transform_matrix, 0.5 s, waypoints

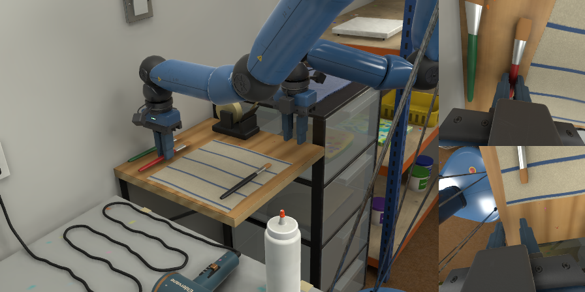R 325 -2 66, 0 1 -100, 100 -5 0, 28. L 616 163 21, 0 1 -100, -100 2 0, 13. Base. Camera -195 931 579, 57 -69 -44, -79 -60 -7
right matrix: 0.053 0.999 -0.003 0.325 0.999 -0.053 0.006 -0.002 0.006 -0.004 -1.000 0.066; gripper: 0.028
left matrix: -0.023 -1.000 0.004 0.616 -1.000 0.023 0.006 0.163 -0.006 -0.004 -1.000 0.021; gripper: 0.013
base: 0.000 0.000 0.000

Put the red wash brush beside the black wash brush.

right matrix: 0.053 0.999 -0.003 0.324 0.999 -0.053 0.006 -0.002 0.006 -0.003 -1.000 0.066
left matrix: -0.040 -0.999 0.002 0.444 -0.999 0.040 0.002 0.151 -0.002 -0.002 -1.000 0.035; gripper: 0.000
